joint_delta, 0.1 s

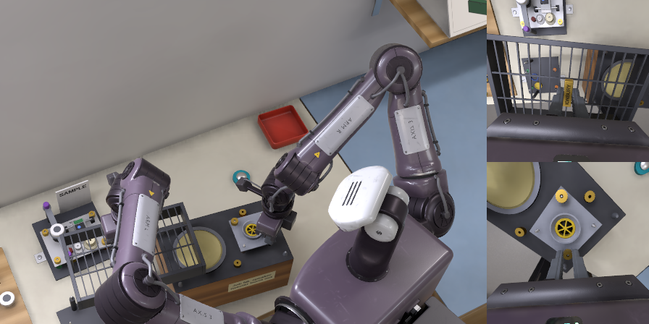R joints 138 19 -124 133 -48 23 -2, 324 -62 179, 0 0 -100, 35 -94 0, 15. L joints 138 35 -135 104 -69 33 -54, 485 216 245, 0 0 -100, -41 -91 0, 14. Torso joints 818. Base. Camera -234 713 1802, 38 -44 -82, -69 -72 7

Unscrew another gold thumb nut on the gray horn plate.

R499498501499500500502515 L502500501500499501500486 B500500500
